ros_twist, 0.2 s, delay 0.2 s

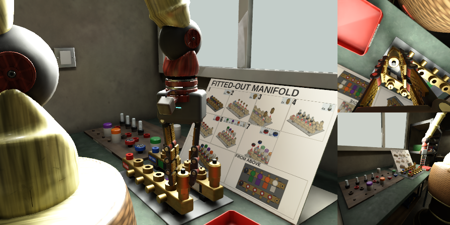R 319 55 955, 0 0 -100, -76 66 0, 27. Base. Camera 104 -442 1215, 34 91 -22, 93 -36 -3

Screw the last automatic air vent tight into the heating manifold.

twist: {linear: {x: 0.001, y: -0.002, z: 0.000}, angular: {x: 0.00, y: -0.02, z: -2.25}}
gripper: {position: 0.019}
cmd_vel: {linear: {x: 0.000, y: 0.000}, angular: {z: 0.00}}
